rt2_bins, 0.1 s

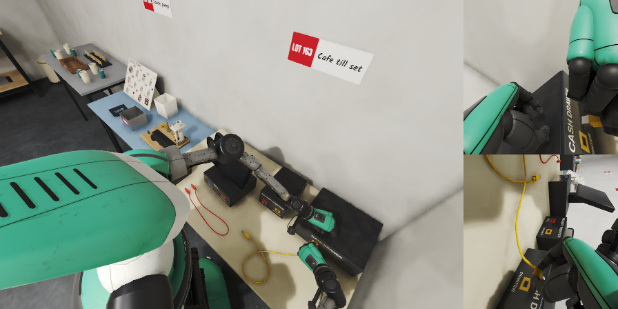R 567 -29 85, 63 37 -68, -52 86 -1, 1, tips 18 36 123, 16 60 125, 7 45 62, -10 43 56, -22 42 51. L 654 11 113, 41 -15 -90, -65 64 -40, 9, tips 14 -32 122, 15 -68 125, 7 -43 74, -10 -40 66, -21 -39 59. Base. Camera 163 -208 963, 19 65 -74, 96 -26 2

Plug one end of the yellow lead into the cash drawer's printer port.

0 128 128 128 128 128 128 255 128 128 128 128 128 128 128 128 128 128 128 128 128 128 128 128 128 128 128 128 128 204 129 130 128 128 128 128 128 128 128 128 128 128 128 128 128 128 128 128
